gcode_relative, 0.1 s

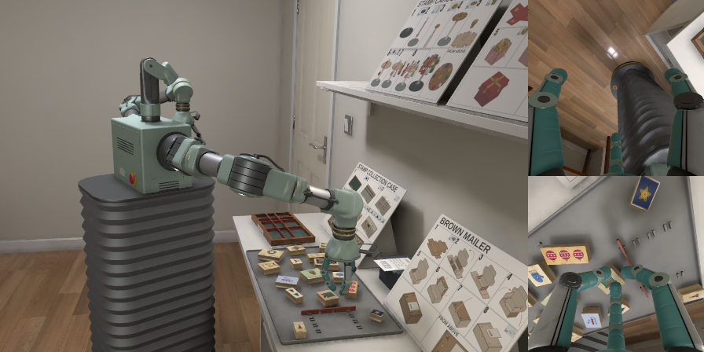R 278 -658 886, 0 1 -100, -99 -12 0, 18, tips 0 -17 146, 15 8 146, -15 8 146. L 303 329 1114, 0 0 -100, 76 -65 0, 142, tips 0 82 147, 71 -41 147, -71 -41 147. Base. Camera -599 -1502 1507, 57 78 -25, 81 -58 2

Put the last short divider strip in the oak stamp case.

T1 G91 G1 X-1.1 Y-1.5 Z-5.0 A-0.2 B0.1 C-0.2 S18.2
T2 G91 G1 X0.2 Y-0.3 Z0.0
